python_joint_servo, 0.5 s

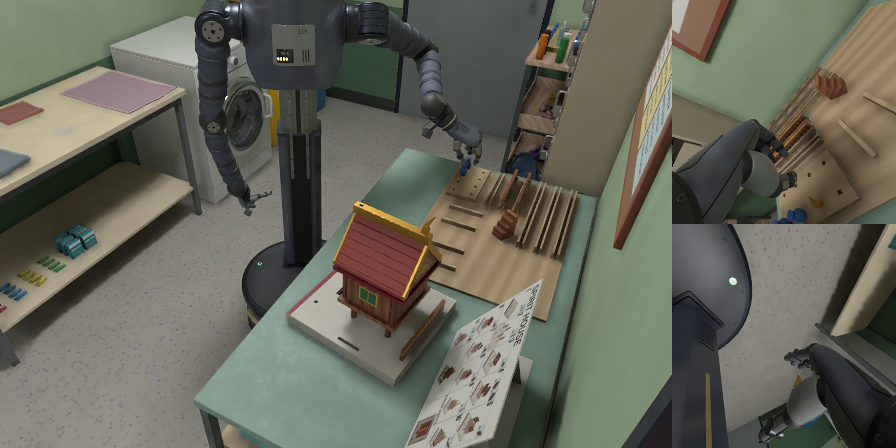R joints -6 13 -99 24 -83 32 -103, -157 -171 557, -63 68 -39, -27 -65 -71, 96, tips 15 -12 123, 21 106 124, 4 106 125, -13 107 122, -28 104 102. L joints -57 38 29 132 -3 -78 69, 215 545 963, -13 27 -95, -53 -83 -16, 12, tips 15 -28 125, 15 -66 125, 7 -43 74, -10 -40 66, -21 -39 59. Torso joints 843. Base. Camera 1608 55 1821, -78 4 -62, 4 100 1
right.servo_j([-0.109, 0.226, -1.719, 0.423, -1.452, 0.555, -1.798])
right.gripper.move(0.096)
right.move_thumb(0.015, -0.012, 0.123)
right.move_index(0.021, 0.106, 0.124)
right.move_middle(0.004, 0.106, 0.125)
right.move_ring(-0.013, 0.107, 0.122)
right.move_little(-0.028, 0.104, 0.102)
left.servo_j([-0.987, 0.667, 0.515, 2.301, -0.059, -1.365, 1.212])
left.gripper.move(0.012)
left.move_thumb(0.015, -0.028, 0.125)
left.move_index(0.015, -0.066, 0.125)
left.move_middle(0.007, -0.043, 0.074)
left.move_ring(-0.010, -0.040, 0.066)
left.move_little(-0.021, -0.039, 0.059)
torso.move(0.843)
base.move(0.000, 0.000, 0.000)

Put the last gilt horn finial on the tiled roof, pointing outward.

right.servo_j([-0.107, 0.234, -1.727, 0.440, -1.459, 0.552, -1.782])
left.servo_j([-0.952, 0.439, 0.550, 2.257, -0.086, -1.327, 0.953])
left.move_middle(0.006, -0.043, 0.073)
left.move_little(-0.021, -0.040, 0.059)
torso.move(0.842)
